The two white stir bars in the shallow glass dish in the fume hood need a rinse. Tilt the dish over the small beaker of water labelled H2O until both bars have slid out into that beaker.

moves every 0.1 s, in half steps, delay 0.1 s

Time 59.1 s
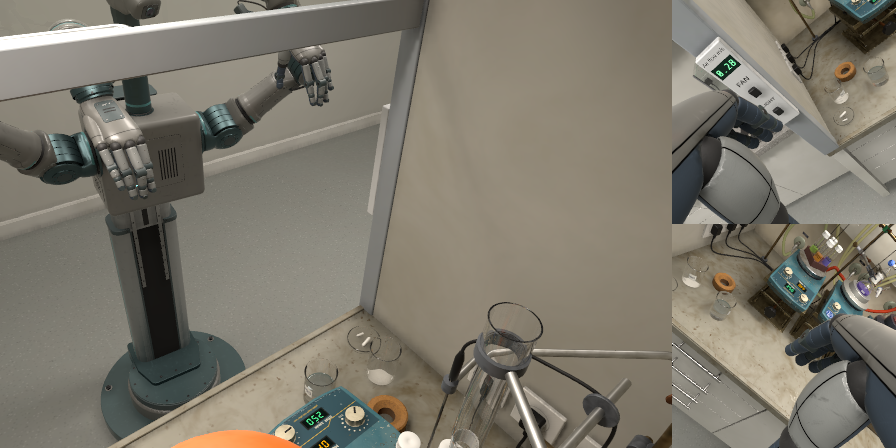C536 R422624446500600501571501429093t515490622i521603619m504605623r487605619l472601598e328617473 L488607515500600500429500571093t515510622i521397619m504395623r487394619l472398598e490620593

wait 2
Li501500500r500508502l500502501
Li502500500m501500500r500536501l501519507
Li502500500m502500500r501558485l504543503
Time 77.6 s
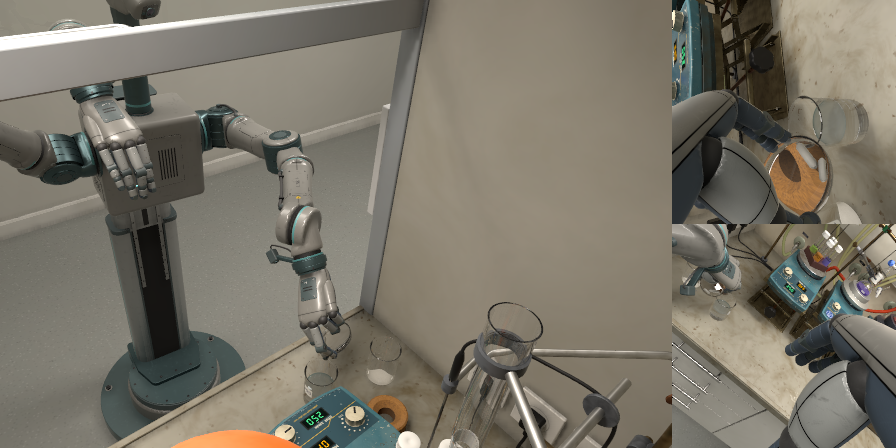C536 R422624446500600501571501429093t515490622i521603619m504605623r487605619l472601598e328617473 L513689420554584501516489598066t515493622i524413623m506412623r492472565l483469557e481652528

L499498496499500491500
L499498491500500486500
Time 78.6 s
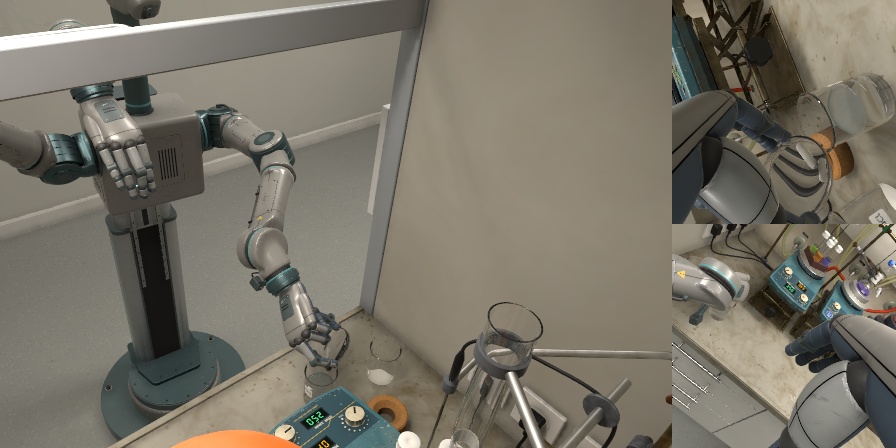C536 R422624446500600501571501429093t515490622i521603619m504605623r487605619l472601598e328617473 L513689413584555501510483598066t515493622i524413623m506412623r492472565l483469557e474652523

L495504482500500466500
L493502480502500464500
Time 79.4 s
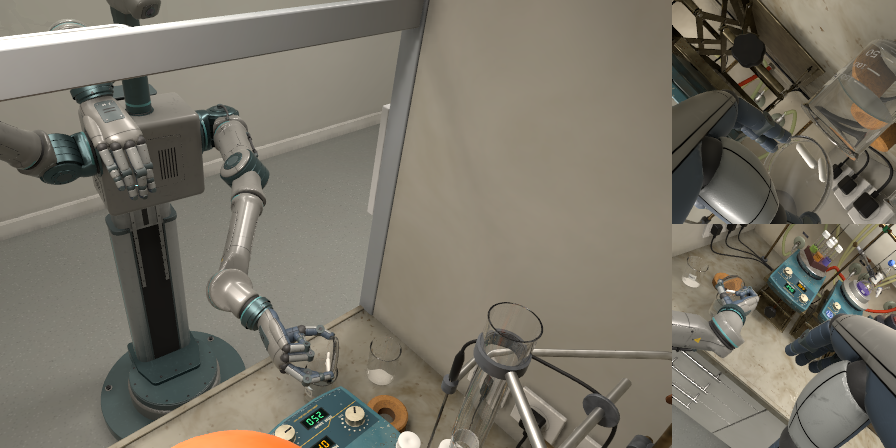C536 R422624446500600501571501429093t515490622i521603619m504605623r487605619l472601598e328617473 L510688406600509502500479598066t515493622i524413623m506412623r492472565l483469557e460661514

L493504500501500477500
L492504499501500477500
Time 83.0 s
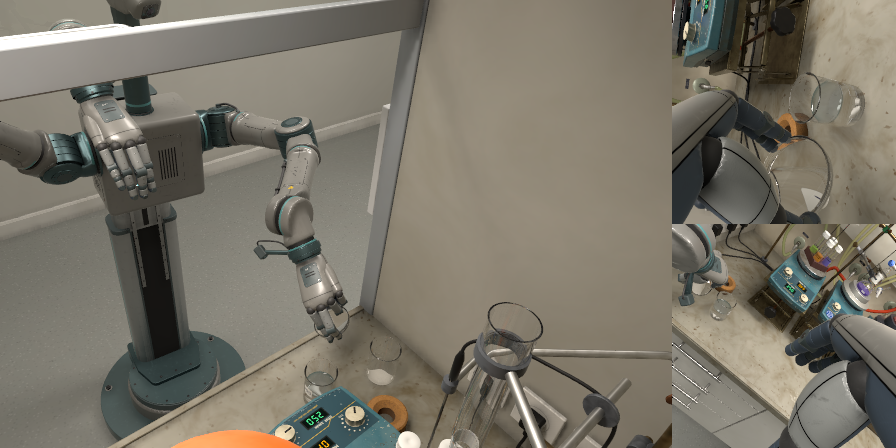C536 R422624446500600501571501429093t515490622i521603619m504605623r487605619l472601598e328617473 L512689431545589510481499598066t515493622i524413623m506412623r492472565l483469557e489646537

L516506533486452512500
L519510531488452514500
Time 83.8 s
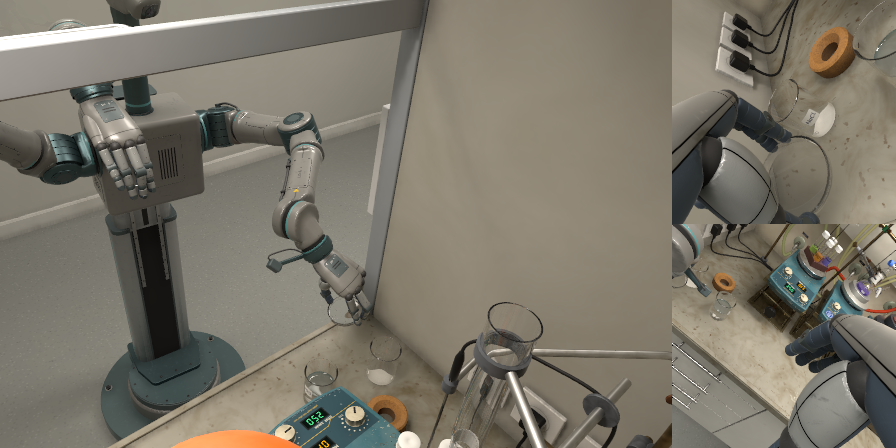C536 R422624446500600501571501429093t515490622i521603619m504605623r487605619l472601598e328617473 L521695443518597515419505559066t514493622i524413623m506412623r492471565l483469556e490645539

L535538505487452509500
L536544502488454511500
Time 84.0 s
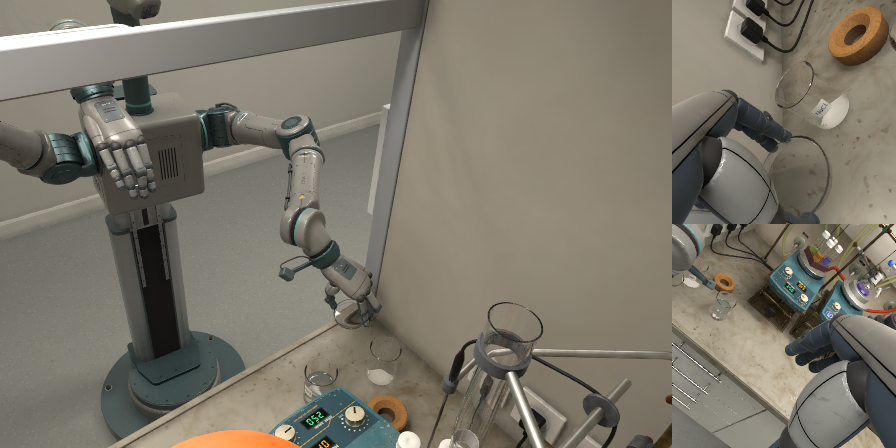C536 R422624446500600501571501429093t515490622i521603619m504605623r487605619l472601598e328617473 L525698444511598513410504543066t514493622i524413623m506412623r492471565l483469556e489647537

L533552499491464509500t501488499i499504500
L530556498492474506500
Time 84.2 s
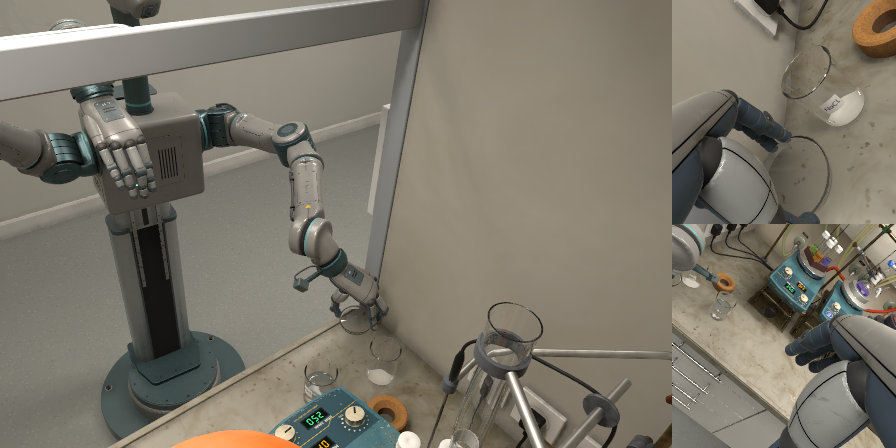C536 R422624446500600501571501429093t515490622i521603619m504605623r487605619l472601598e328617473 L528703444505599510403502525066t514493622i524413623m506412623r492471565l483469556e486650533

L520548498494486502500
L512536499
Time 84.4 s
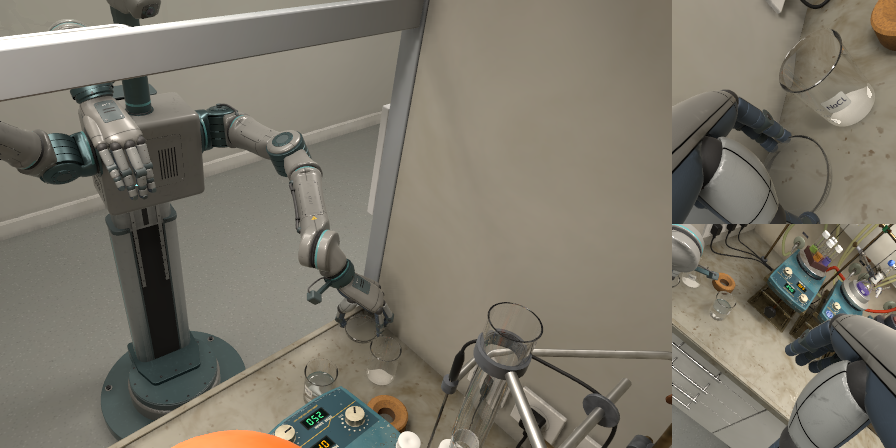C536 R422624446500600501571501429093t515490622i521603619m504605623r487605619l472601598e328617473 L531709444501600508401500515066t515493622i524412623m506412623r492471565l483469556e484655530

L504526499
L502520499500500500500
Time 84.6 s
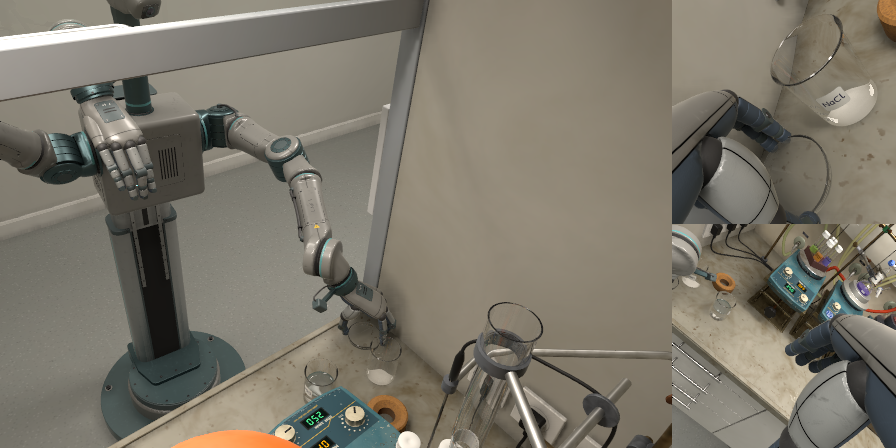C536 R422624446500600501571501429093t515490622i521603619m504605623r487605619l472601598e328617472 L533714444501600506401500513066t515493622i524412623m506412623r492471565l483469556e483657529

L502510499
hold
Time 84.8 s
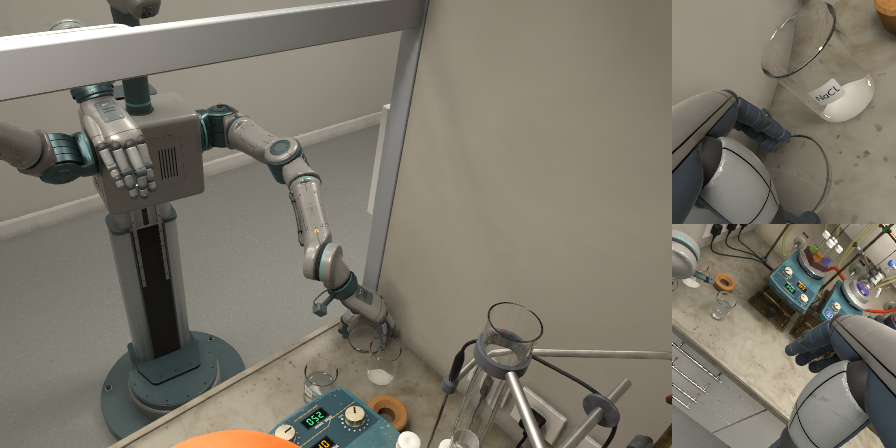C536 R422624446500600501571501429093t515490622i521603619m504605623r487605619l472601598e328617472 L533716444501600507401500513066t515493622i524412623m506412623r492471565l483469556e483658528

hold
Lt500491500m500506500
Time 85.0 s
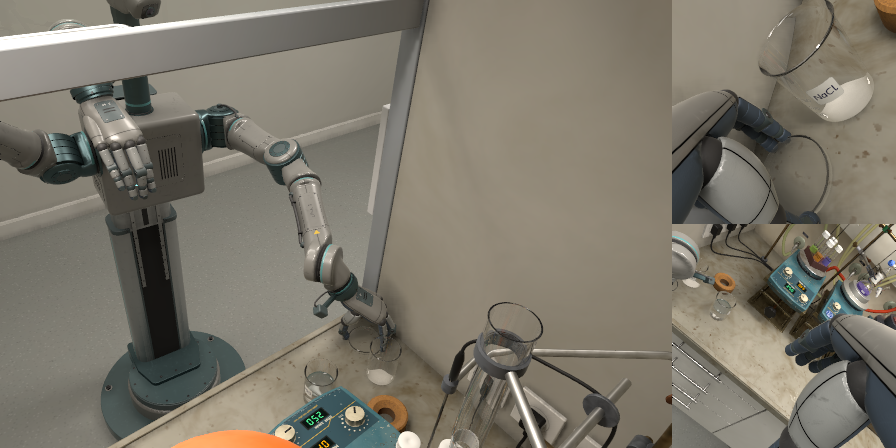C536 R422624446500600501571501429093t515490622i521603619m504605623r487605619l472601598e328617472 L533716444501600507401500513066t515493622i524412623m506412623r492471565l483469556e483658528

Lt500497500i500501500m500502500r500500499
Lt500501500i500499500m500499500r500500501l501500500
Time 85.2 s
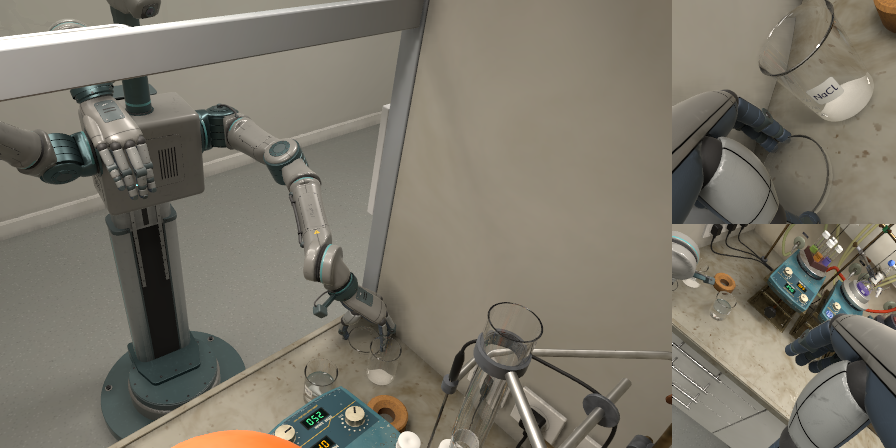C536 R422624446500600501571501429093t515490622i521603619m504605623r487605619l472601598e328617472 L533716444501600506401500513066t515493622i524412623m506411623r492471565l483469556e483658528

Lt500503500i500497500m500497500r499500500l499500500
Lt500505500i500495499m500495500r500500499l499500500
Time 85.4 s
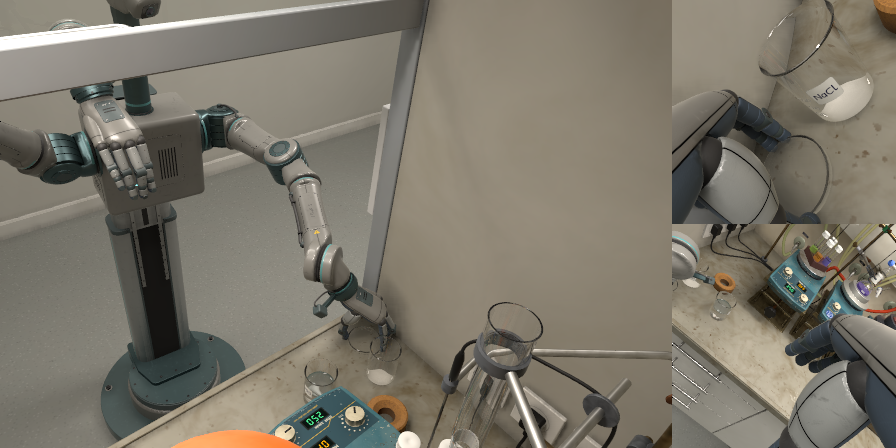C536 R422624446500600501571501429093t515490622i521603619m504605623r487605619l472601598e328617472 L533716444501600506401500513068t515494622i524412623m506410623r492471565l483469556e483658528

Lt500507500i500494499m500494500r500500504l500501505
Lt500504500m500496500r500501506l500500509
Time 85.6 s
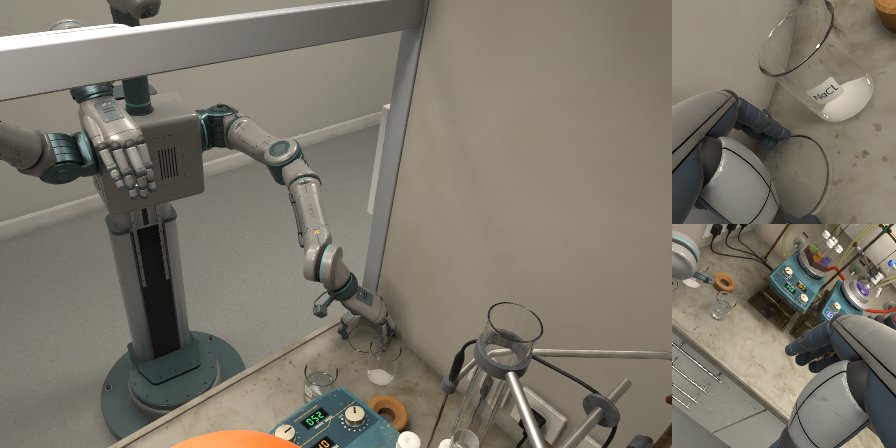C536 R422624446500600501571501429093t515490622i521603619m504605623r487605619l472601598e328617472 L533716444501600506401500513073t515497622i524409623m506408623r492471565l482469556e483658528

Lm500499500r499498509l500499510
Lr499498506
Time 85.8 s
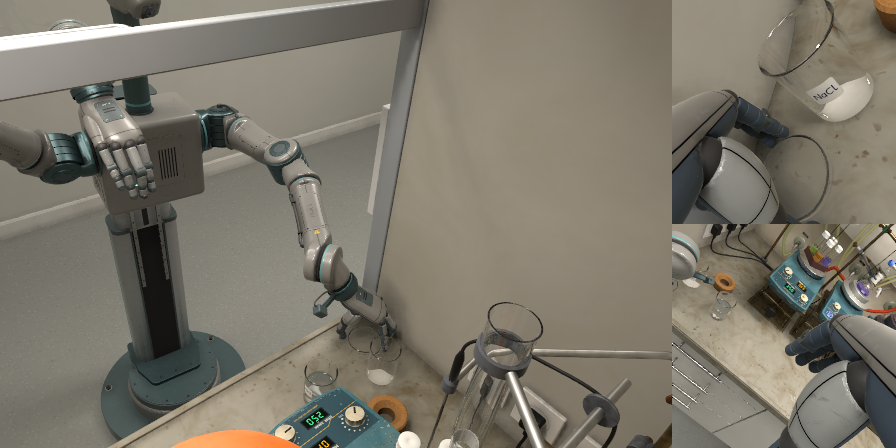C536 R422624446500600501571501429093t515490622i521603619m504605623r487605619l472601598e328617472 L533716444501600506401500513081t515501622i524406622m506405623r492471569l483470561e483658528

L500492500r500498505l500499504
L500482500r500499503
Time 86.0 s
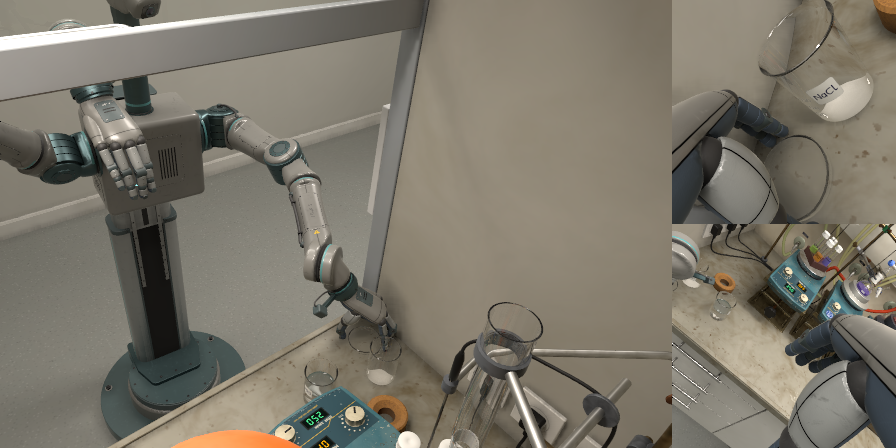C536 R422624446500600501571501429093t515490622i521603619m504605623r487605619l472601598e328617472 L533716444501600506401500513081t515501622i524405622m506405623r491470574l482469566e483658528

L500464500r500499502l500499502
L498446501l500499503e502484503
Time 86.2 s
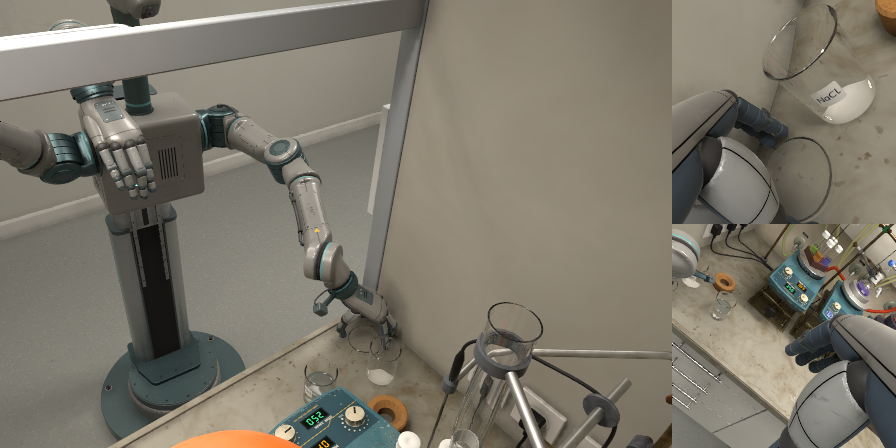C536 R422624446500600501571501429093t515490622i521603619m504605623r487605619l472601598e328617472 L533714444501600507401500513081t515501622i524405622m506405623r492469577l482468568e483656529

L497430502r500500501
L492424506
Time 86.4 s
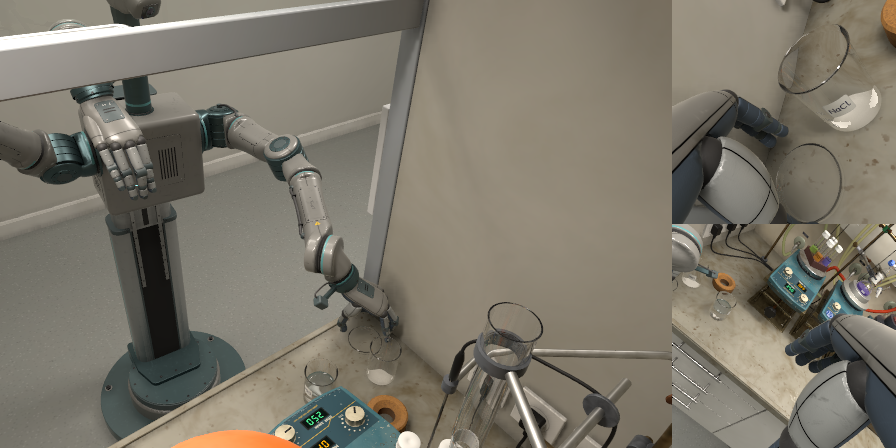C536 R422624446500600501571501429093t515490622i521603619m504605623r487605619l472601598e328617473 L533709444501600506401500513081t515501622i524405622m506405623r491469577l482468569e483655529

L481420508
L472426512l500500501
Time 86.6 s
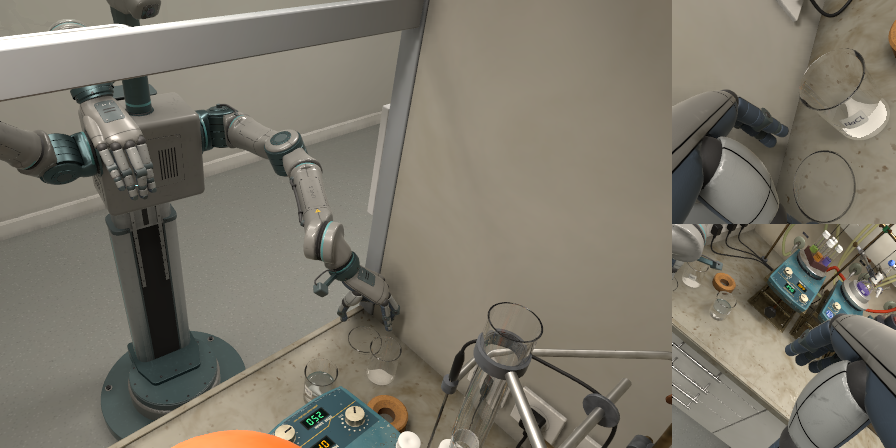C536 R422624446500600501571501429093t515490622i521603619m504605623r487605619l472601598e328617473 L532701444501600506401500513081t515501622i524405622m506405623r491469578l482468570e483652530

L469440515
L472454515
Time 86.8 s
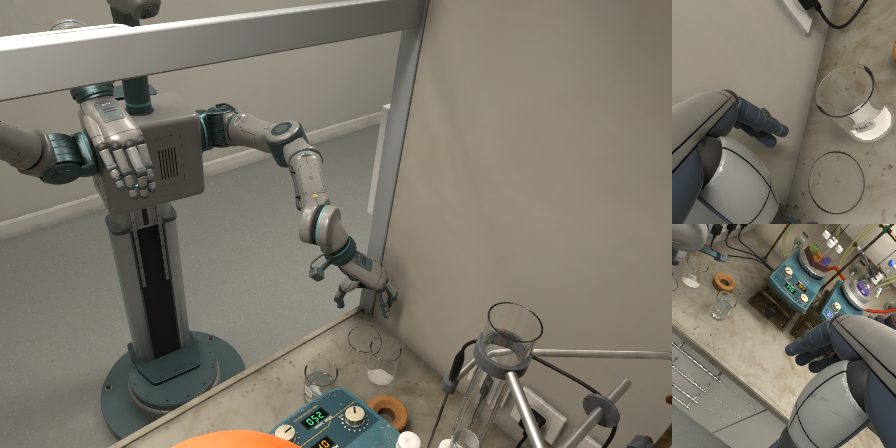C536 R422624446500600501571501429093t515490622i521603619m504605623r487605619l472601598e328617473 L529692445501600506401500513081t515501622i524405622m506405623r492469578l482468570e484647532

L478472511e506486513
L486482508
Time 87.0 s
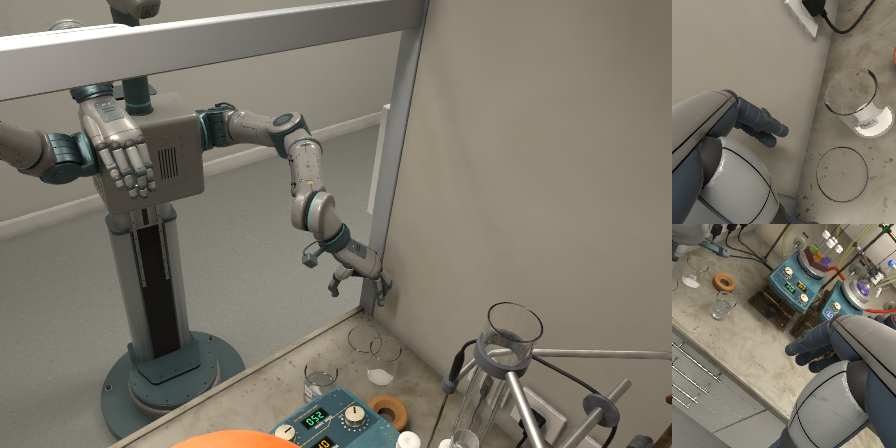C536 R422624446500600501571501429093t515490622i521603619m504605623r487605619l472601598e328617473 L526687447501600506401500513081t515501622i524405622m506405623r492469578l482468570e485643535

L494492502
hold
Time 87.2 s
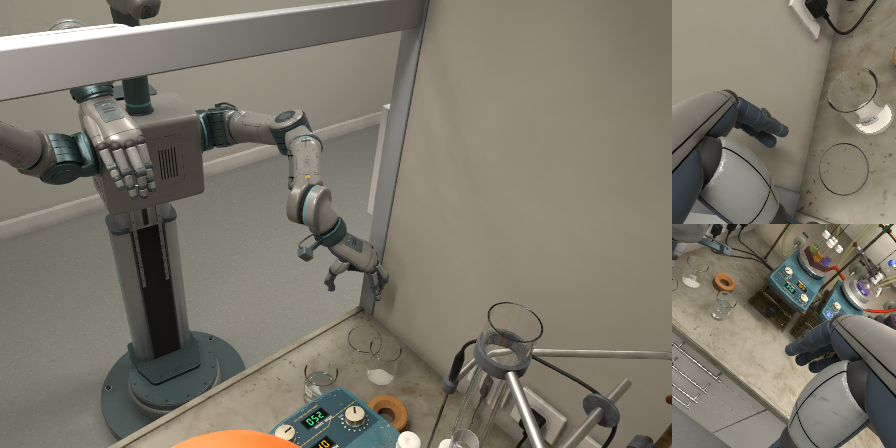C536 R422624446500600501571501429093t515490622i521603619m504605623r487605619l472601598e328617473 L524685448501600506401500513081t515501622i524405622m506405623r492469578l482468570e486642536

hold
hold
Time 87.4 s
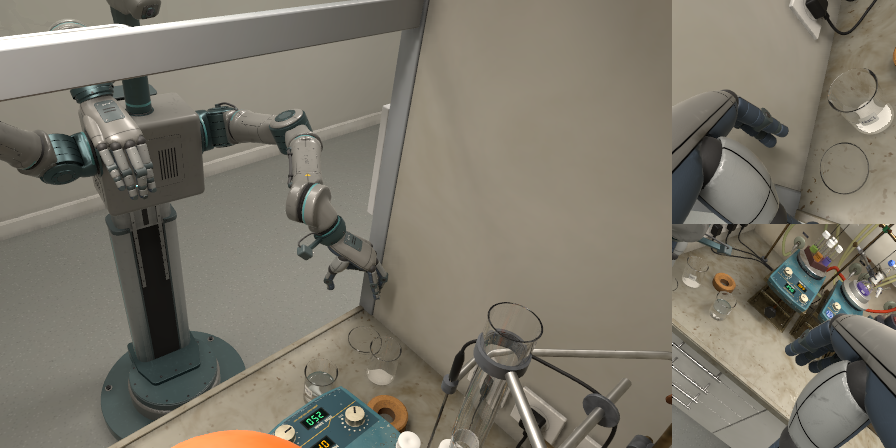C536 R422624446500600501571501429093t515490622i521603619m504605623r487605619l472601598e328617473 L524684448501600506401500513081t515501622i524405622m506405623r492469578l482468570e485642536

hold
hold
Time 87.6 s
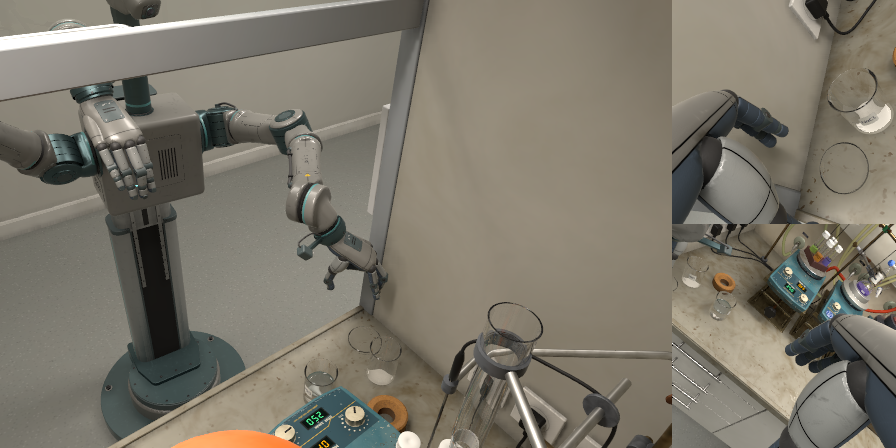C536 R422624446500600501571501429093t515490622i521603619m504605623r487605619l472601598e328617473 L524684448501600507401500513081t515501622i524405622m506405623r492469578l482468570e485642536

hold
hold
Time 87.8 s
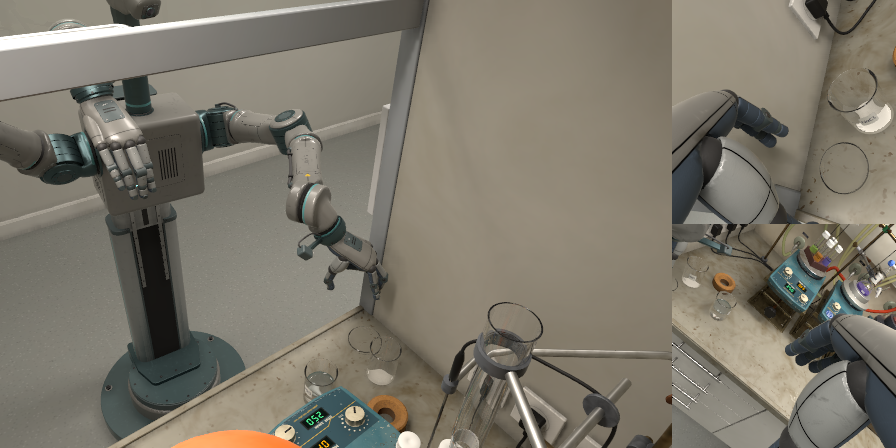C536 R422624446500600501571501429093t515490622i521603619m504605623r487605619l472601598e328617473 L524684448501600507401500513081t515501622i524405622m506405623r492469578l482468570e485642536

hold
hold
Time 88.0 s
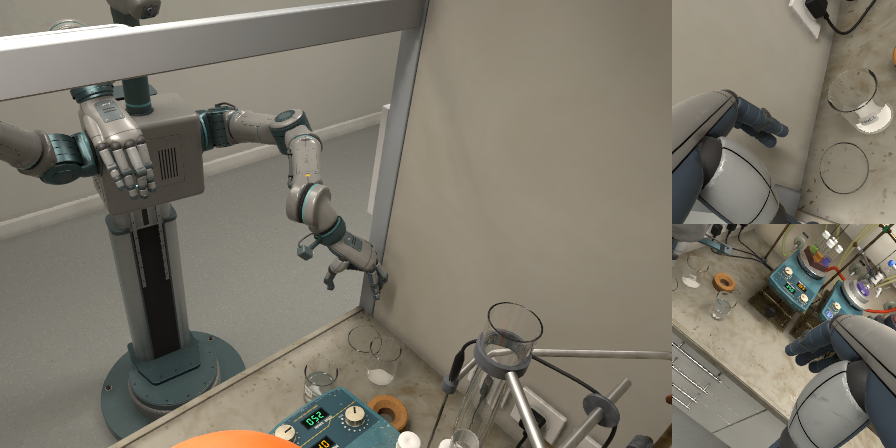C536 R422624446500600501571501429093t515490622i521603619m504605623r487605619l472601598e328617473 L524684448501600507401500513081t515501622i524405622m506405623r492469578l482468570e485642536

hold
hold
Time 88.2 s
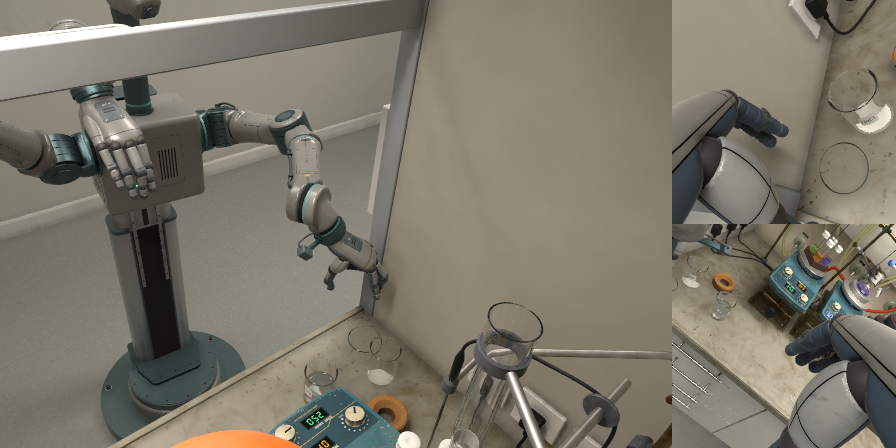C536 R422624446500600501571501429093t515490622i521603619m504605623r487605619l472601598e328617473 L524684448501600507401500513081t515501622i524405622m506405623r492469578l482468570e485642536

hold
hold
